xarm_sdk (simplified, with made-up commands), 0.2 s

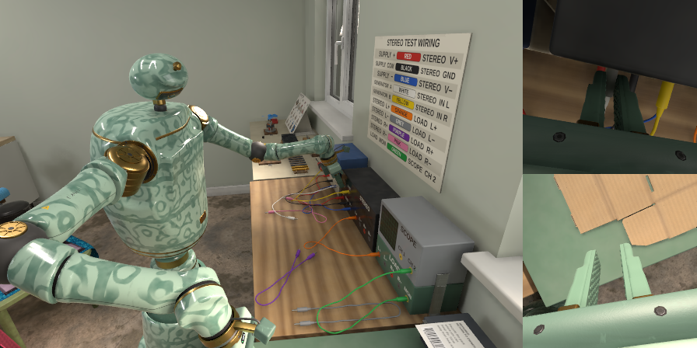R 444 -536 160, 41 0 -91, 0 -100 0, 23. L 655 357 110, 38 11 -92, 22 -98 -2, 10. Base. Camera 533 -863 707, -17 90 -41, 99 15 -7
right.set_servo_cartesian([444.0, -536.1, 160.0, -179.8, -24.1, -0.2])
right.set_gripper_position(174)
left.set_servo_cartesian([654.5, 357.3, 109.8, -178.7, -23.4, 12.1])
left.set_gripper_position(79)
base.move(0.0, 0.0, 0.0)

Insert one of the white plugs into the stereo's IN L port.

right.set_servo_cartesian([444.0, -536.3, 159.9, -179.8, -24.1, -0.2])
left.set_servo_cartesian([654.4, 356.5, 110.2, -178.8, -23.4, 12.1])
left.set_gripper_position(185)
